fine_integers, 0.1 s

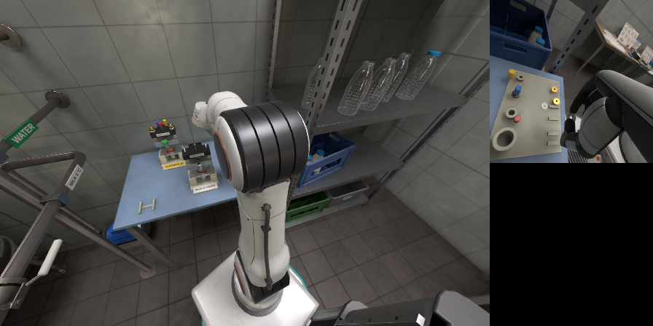R 399 -235 923, 0 0 -100, -75 -66 0, 5, tips 24 47 155, 26 83 156, 9 63 91, -14 60 82, -31 59 74. Base. Camera 3 103 1461, 54 -46 -70, -65 -76 0
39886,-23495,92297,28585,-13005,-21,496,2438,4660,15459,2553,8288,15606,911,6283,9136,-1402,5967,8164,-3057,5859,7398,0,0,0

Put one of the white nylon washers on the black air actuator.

42096,-21102,96189,29647,-10383,-21,0,2462,4973,15294,2572,8018,15494,909,6232,9202,-1437,5975,8174,-2981,5812,7440,2,8,0
